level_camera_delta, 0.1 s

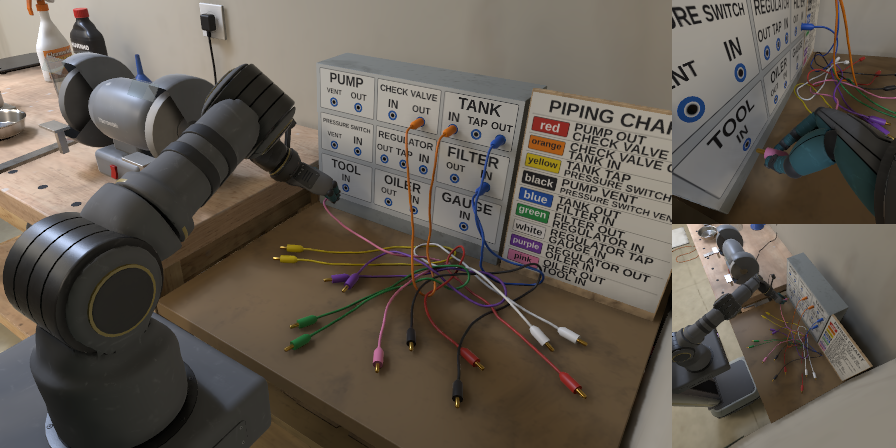R -11 489 936, 31 72 61, 78 17 -60, 4, tips 16 27 105, 13 48 107, 6 38 53. Base. Camera 550, 0 51 86, 100 1 0

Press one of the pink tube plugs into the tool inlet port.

R507499509503507497496t500513496i502487496m500499501 B500500500
